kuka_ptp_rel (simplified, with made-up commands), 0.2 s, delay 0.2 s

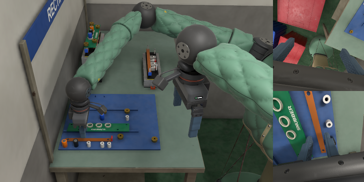R joints 106 29 -111 87 -76 78 65, 876 -97 56, 1 -1 -100, 20 98 0, 28. L joints 135 50 -104 114 -56 97 -117, 606 210 368, 0 0 -100, 0 -100 0, 110. Torso joints 508. Base. Camera 853 729 876, -17 -77 -61, -98 21 2

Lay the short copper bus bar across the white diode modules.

R: PTP_REL {A1 -0.73, A2 0.01, A3 -0.24, A4 0.06, A5 -0.60, A6 -0.68, A7 0.13}
